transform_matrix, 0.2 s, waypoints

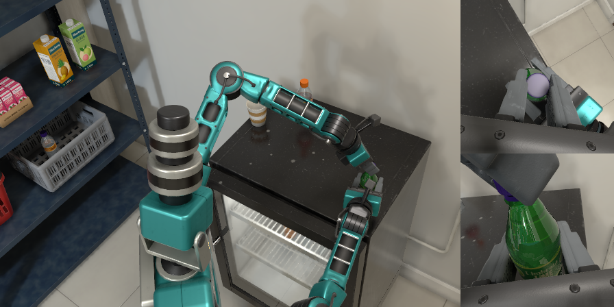R 574 315 95, 51 83 -22, 85 -52 0, 50. L 562 299 179, 52 5 -85, 9 -100 0, 26. Camera 159 -593 1230, 2 70 -71, 98 -14 -11
right matrix: 0.111 0.855 0.507 0.574 0.190 -0.519 0.833 0.315 0.976 0.004 -0.220 0.095; gripper: 0.050
left matrix: 0.848 0.085 0.523 0.562 0.071 -0.996 0.047 0.299 0.525 -0.003 -0.851 0.179; gripper: 0.026

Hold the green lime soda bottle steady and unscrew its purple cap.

right matrix: 0.112 0.856 0.504 0.574 0.191 -0.517 0.835 0.315 0.975 0.003 -0.221 0.096; gripper: 0.044
left matrix: 0.849 0.077 0.523 0.561 0.064 -0.997 0.042 0.299 0.525 -0.003 -0.851 0.179; gripper: 0.046
